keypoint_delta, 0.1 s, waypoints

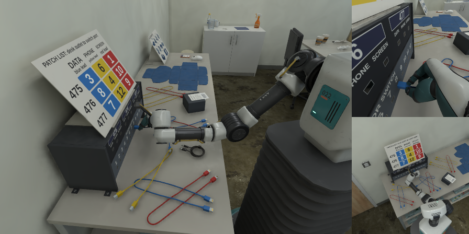R -177 598 754, -63 77 10, 16 0 99, 0, tips 12 40 124, 16 55 127, 6 45 63, -10 42 56, -22 42 51. Base. Camera 683, 0 58 81, 100 0 0

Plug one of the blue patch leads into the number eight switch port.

R498500502499499496498499497t506524489i506470486m500500500r501500500l501500500 B500500500
